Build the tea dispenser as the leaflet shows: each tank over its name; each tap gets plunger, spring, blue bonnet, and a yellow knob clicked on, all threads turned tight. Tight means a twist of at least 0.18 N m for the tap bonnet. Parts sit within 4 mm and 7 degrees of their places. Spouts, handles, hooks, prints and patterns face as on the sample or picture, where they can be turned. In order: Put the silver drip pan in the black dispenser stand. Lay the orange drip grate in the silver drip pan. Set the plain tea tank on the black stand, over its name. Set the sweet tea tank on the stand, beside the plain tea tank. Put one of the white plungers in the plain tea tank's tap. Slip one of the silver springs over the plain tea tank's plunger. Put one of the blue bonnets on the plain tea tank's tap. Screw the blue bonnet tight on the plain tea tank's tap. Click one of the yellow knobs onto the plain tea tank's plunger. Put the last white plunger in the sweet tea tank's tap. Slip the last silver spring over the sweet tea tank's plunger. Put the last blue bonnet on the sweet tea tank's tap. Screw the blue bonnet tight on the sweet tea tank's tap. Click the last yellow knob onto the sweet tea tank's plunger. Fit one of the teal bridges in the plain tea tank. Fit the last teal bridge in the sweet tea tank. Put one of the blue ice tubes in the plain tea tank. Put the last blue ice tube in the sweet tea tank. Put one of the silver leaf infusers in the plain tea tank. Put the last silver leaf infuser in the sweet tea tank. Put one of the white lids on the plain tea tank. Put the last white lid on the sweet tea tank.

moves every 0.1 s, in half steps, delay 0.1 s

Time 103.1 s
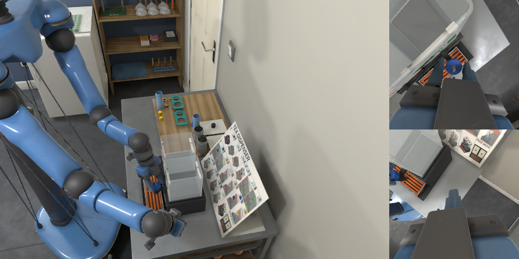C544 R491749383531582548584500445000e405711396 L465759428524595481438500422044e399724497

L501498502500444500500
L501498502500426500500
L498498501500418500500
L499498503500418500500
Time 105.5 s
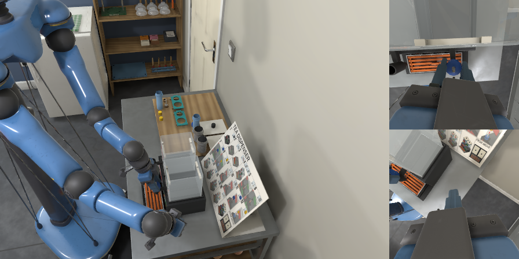C544 R491749383531582548584500445000e405711396 L466759428531595495485500401033e399721492

L497500499500570500500
L497500499500566500511
L497500499500554500500
L497500499500540500500
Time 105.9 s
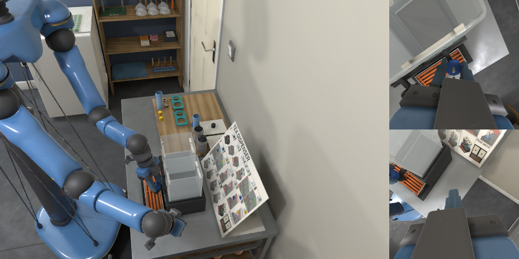C544 R491749383531582548584500445000e405711396 L465759428526595481441500420033e399724497

L498500501500522500500
hold
hold
hold
hold
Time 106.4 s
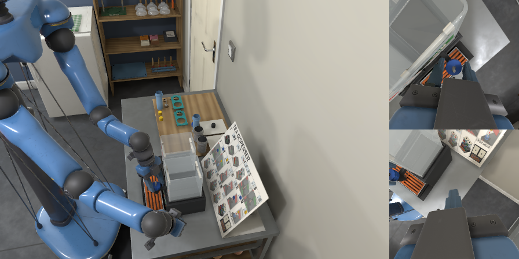C544 R491749383531582548584500445000e405711396 L465759428524595479433500426044e399724497

hold
L500498500500482500500
L502498499500462500500
L502498499500442500500
L501498502500426500500
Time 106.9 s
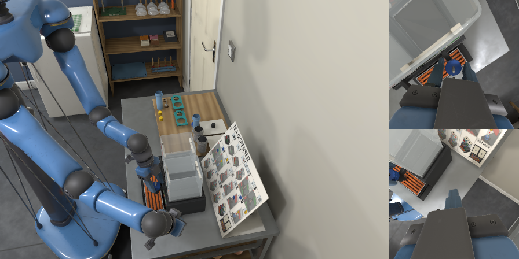C544 R491749383531582548584500445000e405711396 L466759428528595486455500411044e399723495

L499498503500420500500
L500500504500418500500
L501498502500418500500
L501498502500418500500
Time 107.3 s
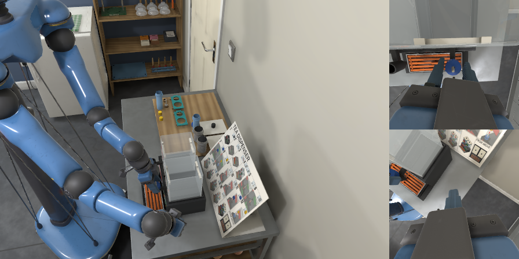C544 R491749383531582548584500445000e405711396 L466759429531595505516500401044e400717488

L499498503500418500500
L497498504500420500500
L497498504500420500500
L498498501500420500485
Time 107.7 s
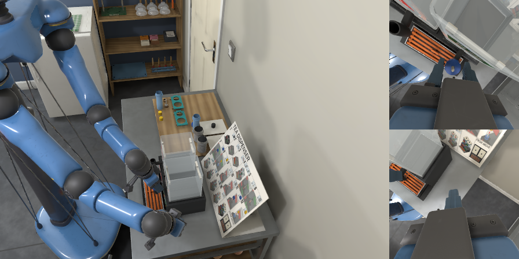C544 R491749383531582548584500445000e405711396 L465759429522595523571501429044e405706480

L498498501500434500500
L498498501499458498500
L498500501499492498500
L500500500498522501500
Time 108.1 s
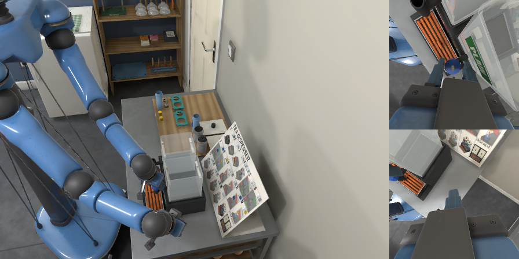C544 R491749383531582548584500445000e405711396 L465759429514595528589500455041e408698476

L500500500498548501500
L500500500500564500500
L500500500500570500500
L502500499500570500500
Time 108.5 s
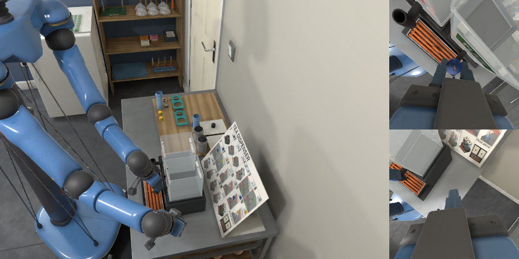C544 R491749383531582548584500445000e405711396 L465759429524595519561500421034e403709482

L502500499500570500500
L501500497500570500500
L501500497500570500500
L499500498500570500500
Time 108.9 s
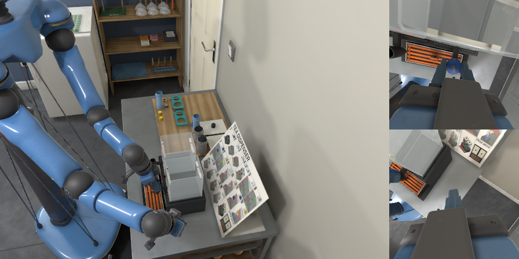C544 R491749383531582548584500445000e405711396 L466759429531595504512500401034e400718489

L499500498500570500500
L499502498500570500500
L499502498500570500500
L499502498500568500510
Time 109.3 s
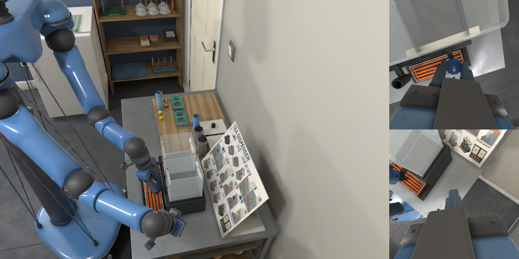C544 R491749383531582548584500445000e405711396 L465759428529595487459500409034e399723495

L500502500500554500500
L498502501500536500500
L500502500500504500500
L501500502500470500500
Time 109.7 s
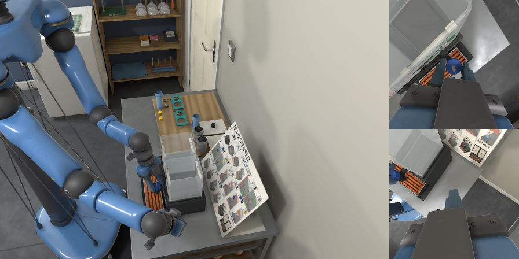C544 R491749383531582548584500445000e405711396 L465759428524595480438500422044e399724497

L500498500500442500500
L501498502500426500500
L501498502502420499500
L499498503502418499500
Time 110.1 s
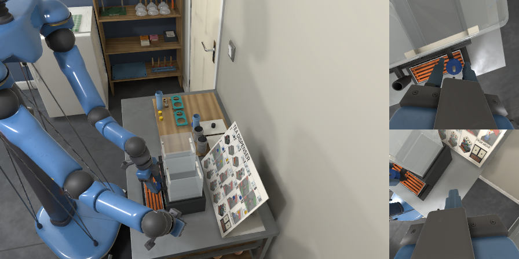C544 R491749383531582548584500445000e405711396 L466759429531595496485500401044e399721492

L499498503500418500500
L499500503500418500500
L499498503500418500500
L499498503499420498500
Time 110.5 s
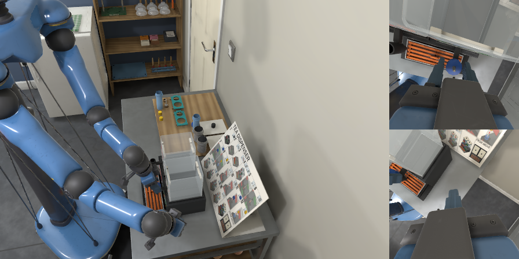C544 R491749383531582548584500445000e405711396 L466759429527595515546501411044e402712484

L499498503499420498500
L498498501500422500485
L498498501500436500500
L498498501498456501500
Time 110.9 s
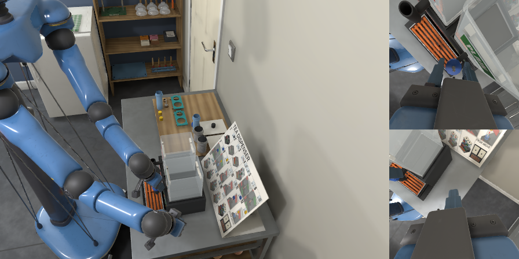C544 R491749383531582548584500445000e405711396 L465759429516595528586501450044e408699477

L498500501498490501500
L500500500499522498500
L500500500499548498500
L500500500500564500500
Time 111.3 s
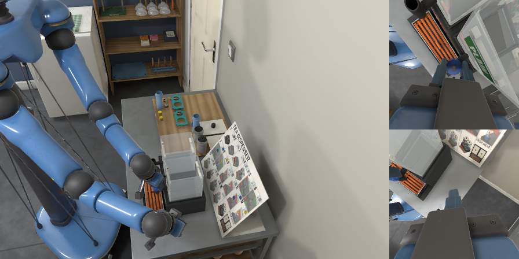C544 R491749383531582548584500445000e405711396 L465759429519595525580500440034e406703478

L500500500500570500500
L501500497500572500500
L501500497500572500500
L500500500500570500500
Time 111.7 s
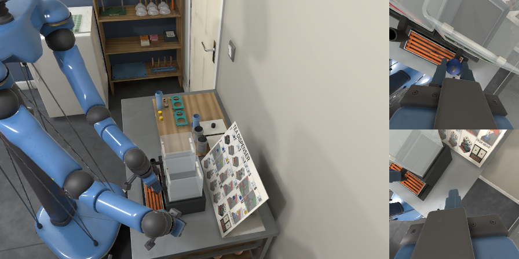C544 R491749383531582548584500445000e405711396 L466759429529595512538500407034e401714485

L500500500500568500500
L499500498500570500500
L499500498500570500500
L499500498500570500500
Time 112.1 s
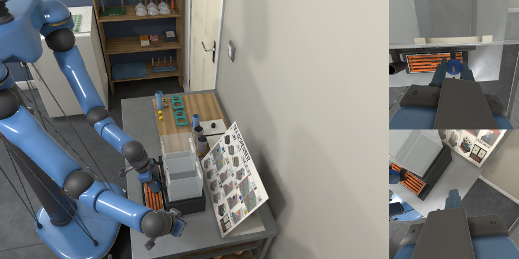C544 R491749383531582548584500445000e405711396 L465759428531595496485500401034e399721492

L499500498500570500500
L499500498500568500510
L500500500500554500500
L500500500500536500500
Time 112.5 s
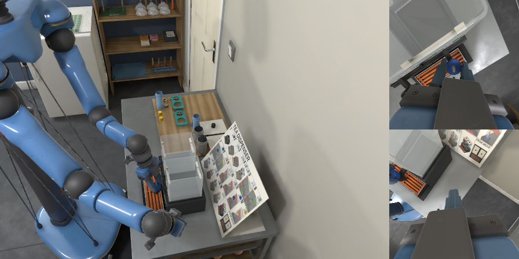C544 R491749383531582548584500445000e405711396 L465759428526595481441500420034e399724497

L500500500500504500500
L500500500500470500500
L500500500501444502500
L501500502500426500500
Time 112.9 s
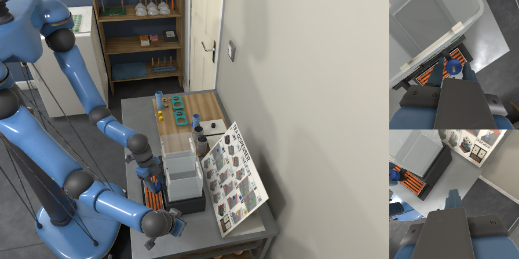C544 R491749383531582548584500445000e405711396 L466759428528595486455500411044e399723495

L499498503500420500500
L499498503500418500500
L501498502500418500500
L500500504500418500500
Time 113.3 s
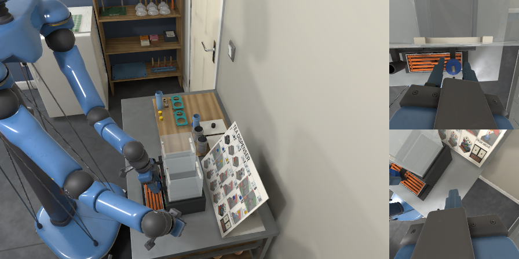C544 R491749383531582548584500445000e405711396 L466759429531595505516500401044e400717488

L499498503500418500500
L498498501500418500500
L498498501500418500500
L499498503500422500482
